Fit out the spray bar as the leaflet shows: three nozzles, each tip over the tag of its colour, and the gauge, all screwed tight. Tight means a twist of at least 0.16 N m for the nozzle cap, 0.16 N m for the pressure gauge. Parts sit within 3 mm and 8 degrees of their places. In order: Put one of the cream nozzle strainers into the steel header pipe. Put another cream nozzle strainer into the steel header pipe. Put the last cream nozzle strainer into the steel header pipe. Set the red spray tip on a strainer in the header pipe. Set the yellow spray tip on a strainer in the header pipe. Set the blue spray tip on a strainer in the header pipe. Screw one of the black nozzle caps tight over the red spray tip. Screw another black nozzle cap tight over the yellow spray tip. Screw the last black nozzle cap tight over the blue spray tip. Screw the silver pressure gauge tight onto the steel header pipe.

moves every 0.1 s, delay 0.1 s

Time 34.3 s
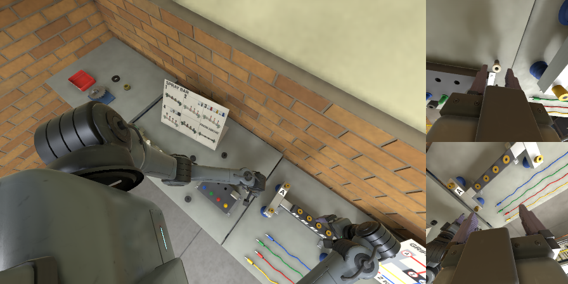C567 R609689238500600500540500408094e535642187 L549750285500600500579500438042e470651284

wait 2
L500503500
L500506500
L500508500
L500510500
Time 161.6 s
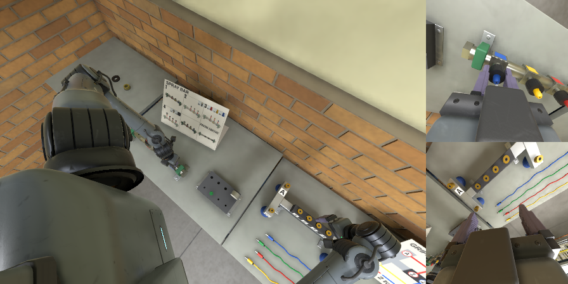C567 R609688238500600500540500408094e535642187 L445740319500600500412500548034e405606338

L501499500500553500500
L501499500500552500500
L501499500500544500500
L501499500500532500514
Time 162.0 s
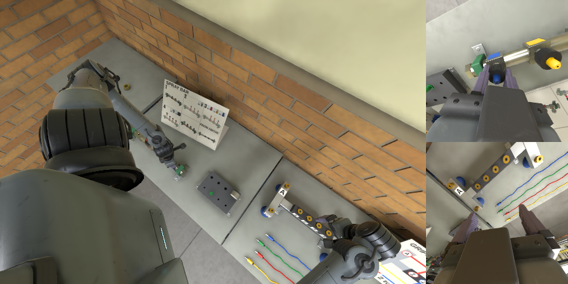C567 R609688238500600500540500408094e535642187 L445740318500600500471500596034e409605341

L501499501500518500513
hold
hold
L499499500
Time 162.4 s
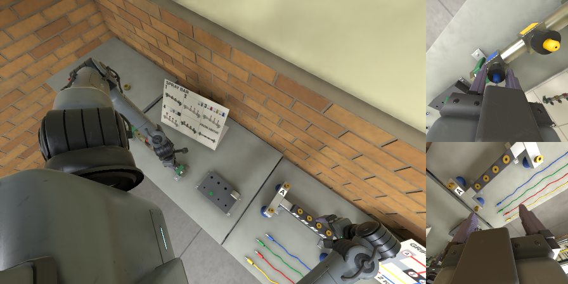C567 R609688238500600500540500408094e535642187 L445740319501600500494500600047e410605342

hold
hold
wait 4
L499501499
hold
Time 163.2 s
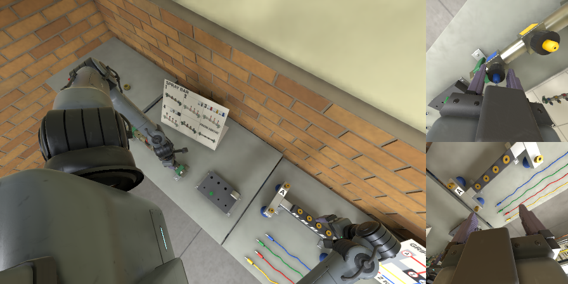C567 R609688238500600500540500408094e535642187 L445740319500600500493500600047e410605342

hold
hold
L500500500500487500500
L500500500500473500500
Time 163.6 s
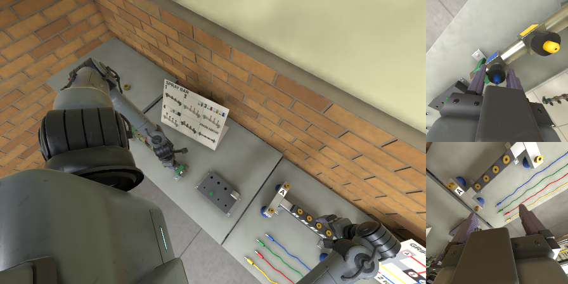C567 R609688238500600500540500408094e535642187 L445740318500600500490500600047e410605342

L500500500500460500500e491502493
L500500501500451500500
L499500500500447500500
L501500500500446500500
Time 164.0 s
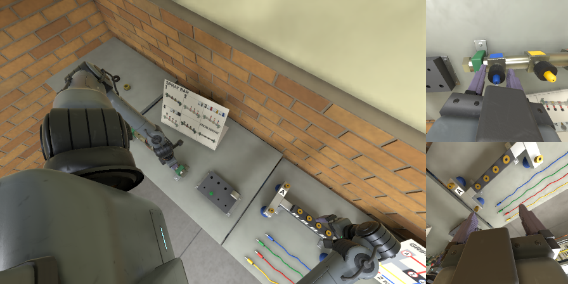C567 R609689238500600500540500408094e535642187 L444740318500600500424500565047e406606339

L501500500500446500500
L500500500500446500500
L500500500500446500500
L500500500500446500500e485507483
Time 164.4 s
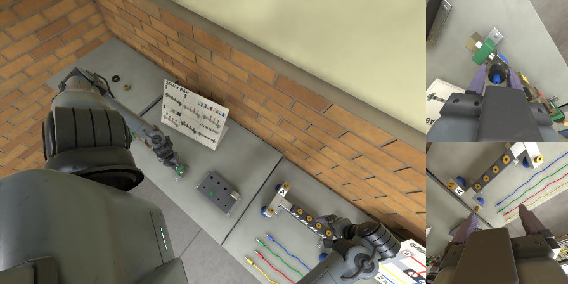C567 R609689238500600500540500408094e535642187 L445740318500600500400500498047e403607335

L500500500500446500500
L499500499500446500500
L500500500500446500500
L500500500500447500500
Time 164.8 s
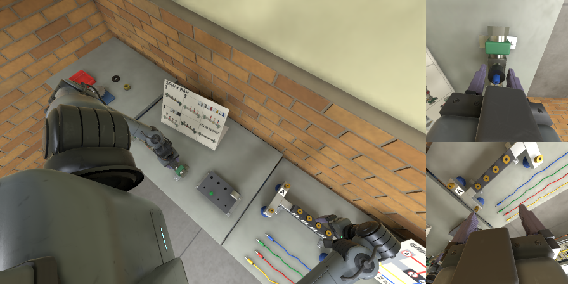C567 R609688238500600500540500408094e535642187 L445740318500600500443500418047e394611324

L501500500500447500500
L501500500500446500500
L500500500500446500500
L500501500500446500500
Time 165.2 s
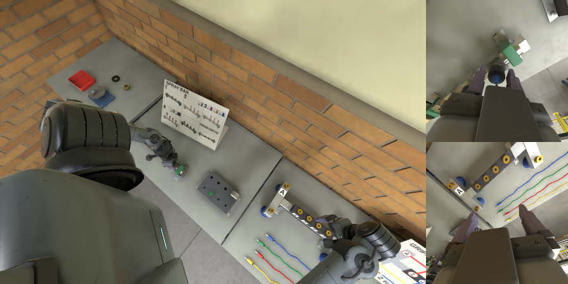C567 R609688238500600500540500408094e535642187 L445740318500600500513500401047e390615314

L500501500500447500500
L500500500500447500500
L500500500500446500500
L501500500500446500500
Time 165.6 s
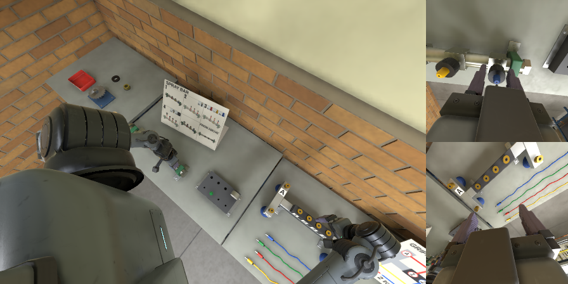C567 R609688238500600500540500408094e535642187 L444740318500600500582500443047e387623295

L501500500500447500500
L500500500500447500500
L500500500500446500500
L500501500500448500500
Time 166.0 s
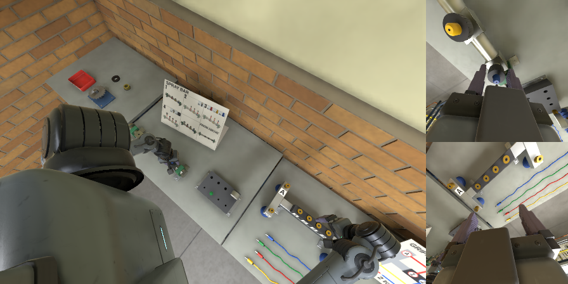C567 R609689238500600500540500408094e535642187 L445740318500600500597500523047e392631274

L500501500500457500500
L500500500500469501479
L500499500500483501500
hold
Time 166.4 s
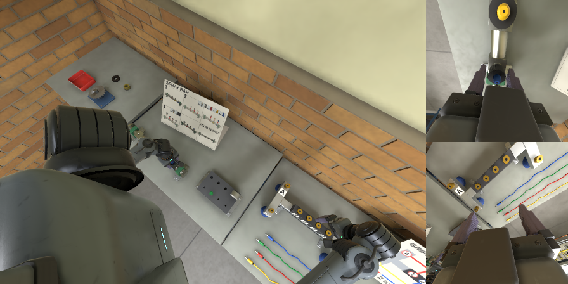C567 R609688238500600500540500408094e535642187 L445740318500600499567500574041e404638258

L500500501501500500500
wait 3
L500500501500500500490
hold
hold
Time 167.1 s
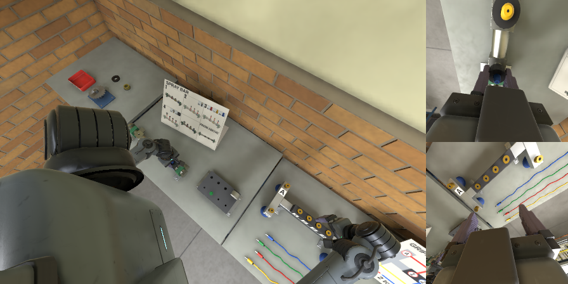C567 R609689238500600500540500408094e535642187 L445740318500600500567500575034e404638258

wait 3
L500500501501513500500e489495512
L500500501501528500500
L500500501500540500500
L500500501500549500500
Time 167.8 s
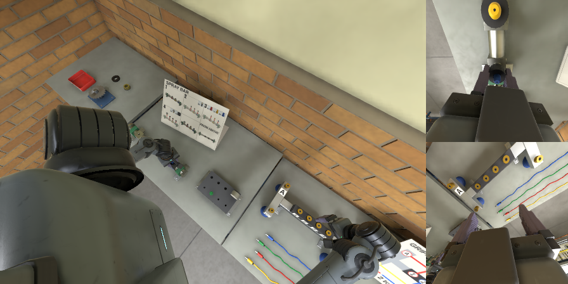C567 R609689238500600500540500408094e535642187 L445740318500600500581500559034e399636263

L500500501501554499500e476481547
L501500501500555499500
L501500501500555500500
L501500501500554500500
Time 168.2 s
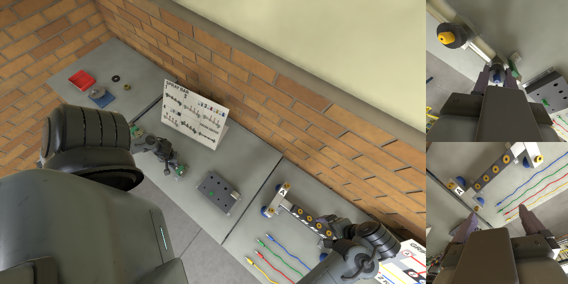C567 R609689238500600500540500408094e535642187 L444740318500600500599500484034e389628281

L501500501500554499500
L501500501500555499500
L502500501500555500500
L502500500500554500500
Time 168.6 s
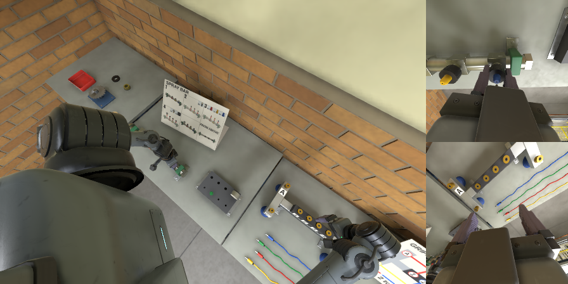C567 R609688238500600500540500408094e535642187 L444740318500600500554500416034e387620301

L502500500500554499500
L502500500500555500500
L502500500500555500500
L502500499500554500500
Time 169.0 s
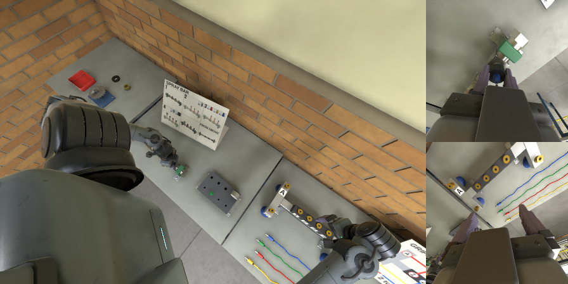C567 R609688238500600500540500408094e535642187 L444740318500600500473500404034e392614319

L502500499500554500500
L502500499500554500500
L501500499500554500500
L501500499500554500500
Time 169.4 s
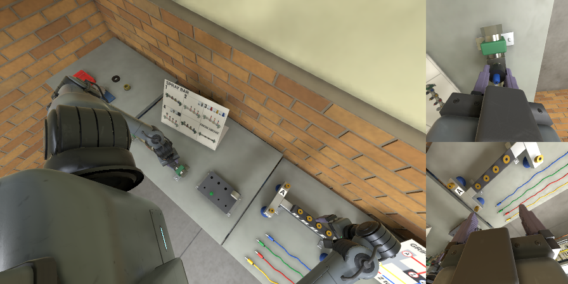C567 R609688238500600500540500408094e535642187 L444740319500600500410500456034e399609331

L501500499499554500500
L501500499499554500500
L500500499500554500500
L500500499500554500500
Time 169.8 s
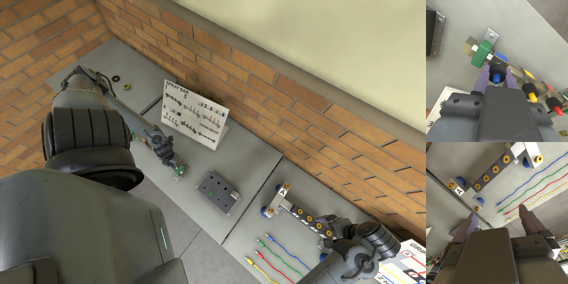C567 R609688238500600500540500408094e535642187 L445740319500600500407500537034e405607337

L500500499500554500500
L500500499500552500500
L500500499500543500500
L499500500500532500515
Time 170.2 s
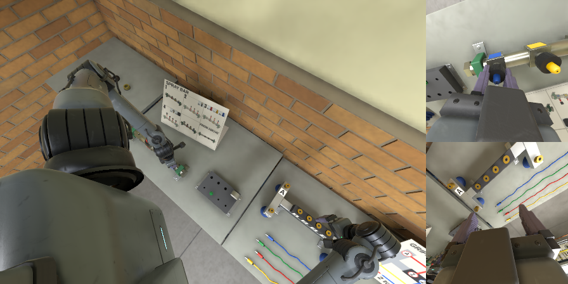C567 R609688238500600500540500408094e535642187 L445740318500600500464500593034e409605341

L499500500500518500514
hold
hold
hold
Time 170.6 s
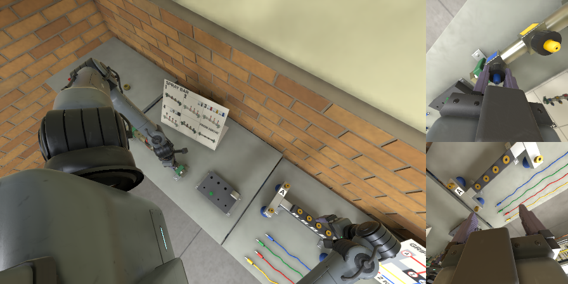C567 R609688238500600500540500408094e535642187 L445740318500600500494500600038e410605342

hold
hold
L501500500
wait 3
L500500500500487500500
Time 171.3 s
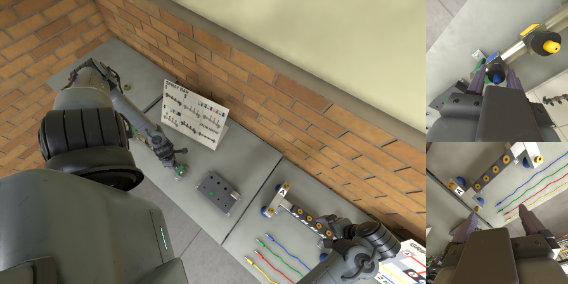C567 R609688238500600500540500408094e535642187 L445740318500600500494500600048e410605342

L500500500500473500500
L499500500500461500500
L499500500500451500500e490503492
L500500500500447500500
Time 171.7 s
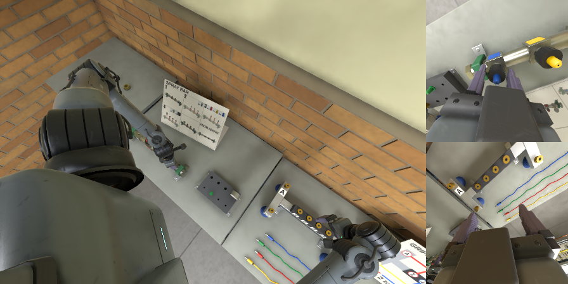C567 R609688238500600500540500408094e535642187 L445740319501600500449500586048e408606340

L500500499500446500500
L501500500500446500500
L500500500500446500500
L499500500500446500500
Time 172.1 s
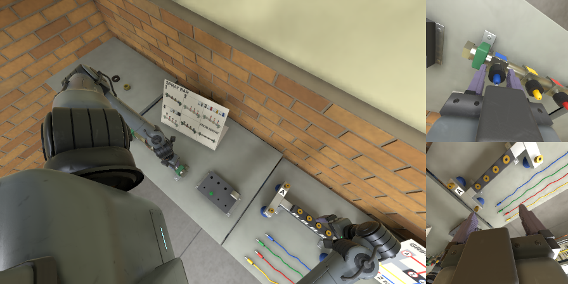C567 R609688238500600500540500408094e535642187 L445740318500600500404500529048e404607337

L499500500500446500500e485506484
L500501500500446500500
L500501499500446500500
L501500500500446500500
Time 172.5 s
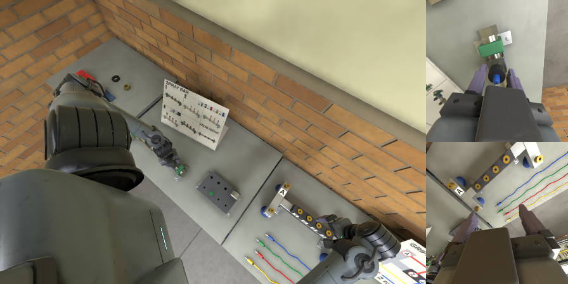C567 R609688238500600500540500408094e535642187 L444740318500600500414500449048e398609330

L500500500500447500500
L500500500500447500500
L500500500500446500500
L500500500500446500500
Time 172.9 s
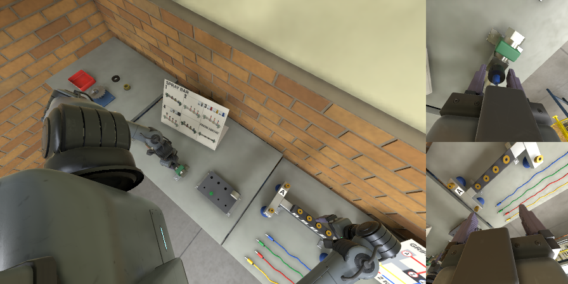C567 R609688238500600500540500408094e535642187 L445740318500600500480500402048e392614319

L500500500500446500500
L500500500500446500500
L500500500500447500500
L501501500500447500500
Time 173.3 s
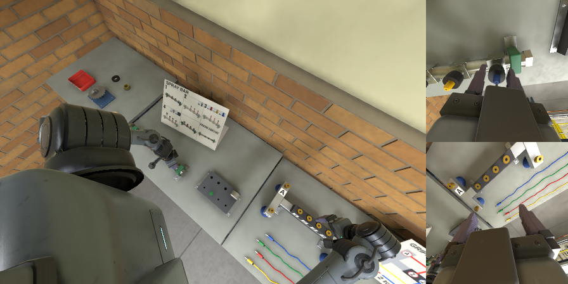C567 R609688238500600500540500408094e535642187 L445740318500600500560500420048e387620302

L501501500500446500500
L500500500500446500500
L500500500500447500500
L501500500500447500500
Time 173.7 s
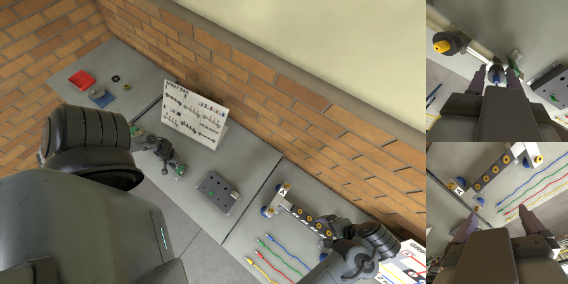C567 R609688238500600500540500408094e535642187 L445740318500600500600500491048e390629281

L500500500500448500500
L500500500501457500500
L500500500501468500479e516508478
L500500500500483500500
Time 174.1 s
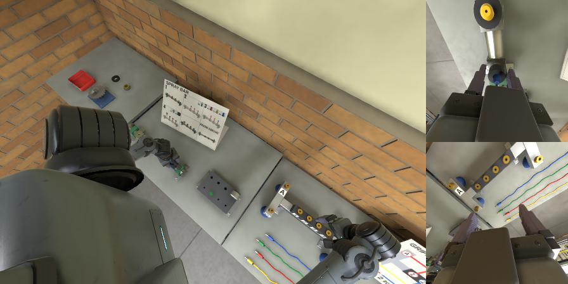C567 R609688238500600500540500408094e535642187 L445740318501600500574500567048e401636260

hold
hold
hold
hold
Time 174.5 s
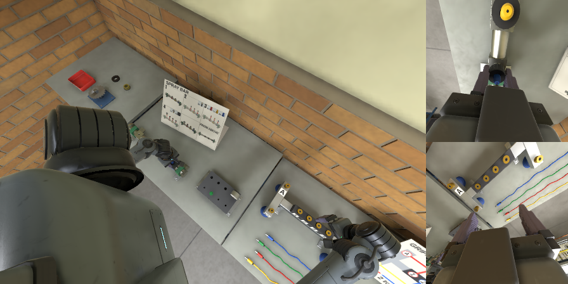C567 R609688238500600500540500408094e535642187 L445740318500600500567500574034e402637260

hold
L500500500500500501490
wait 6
L500500500500513500500
L500500500500527500500
L500500501500539500500
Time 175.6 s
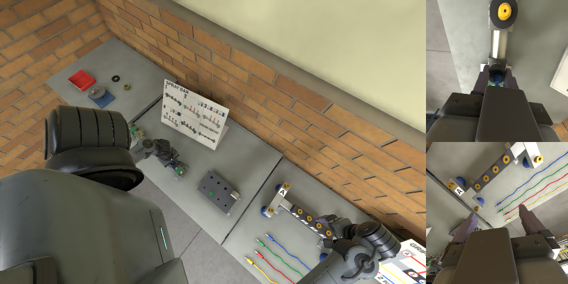C567 R609688238500600500540500408094e535642187 L445740318501600500577500564034e398635264

L500500501500549500500e477484542
L501500501500553500500
L501500501501553500500
L501500501501553500500
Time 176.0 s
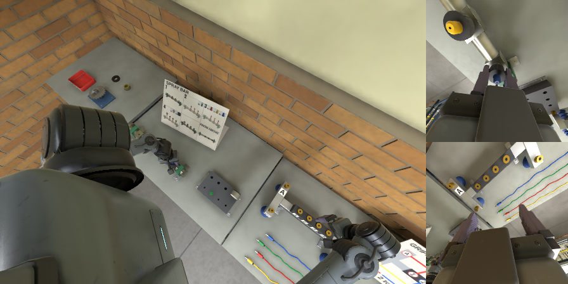C567 R609689238500600500540500408094e535642187 L445740318500600500600500505034e391630278

L501500501500554500500
L501500501500553500500e498482548
L501500500500553500500
L501500500500553500500
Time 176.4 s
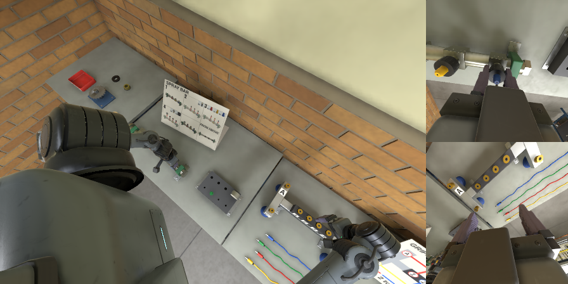C567 R609689238500600500540500408094e535642187 L444740318500600500571500430034e387622298

L501500500500553500500
L501500500501553500500
L501500500501553500500
L501500500500553500500
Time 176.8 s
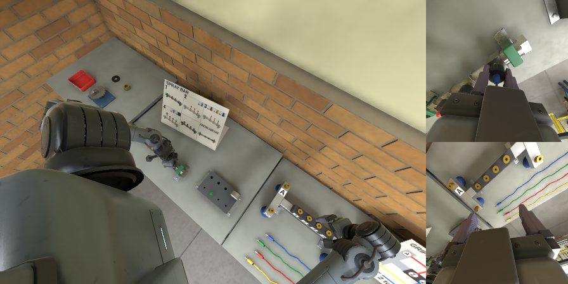C567 R609688238500600500540500408094e535642187 L444740318500600500486500401034e392613320

L501500500500553500500
L501500500500553500500
L501500499500551500500
L501500499500543500500
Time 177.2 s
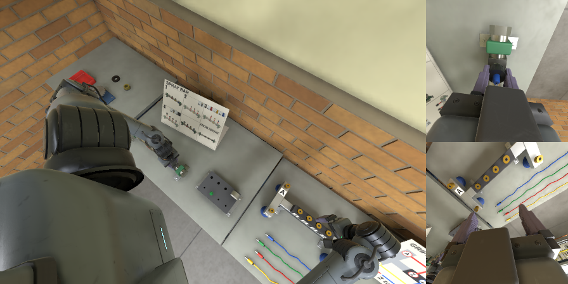C567 R609688238500600500540500408094e535642187 L444740318500600500424500435034e397610329

L501500499500532500500
L501500499500517500500
hold
hold
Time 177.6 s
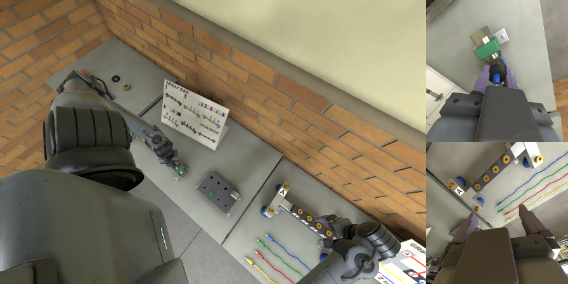C567 R609688238500600500540500408094e535642187 L444740319500600500402500479034e401608334

L501500499500508500500
L501500499500516500500
L501500499500518500500
L501500499500518500500
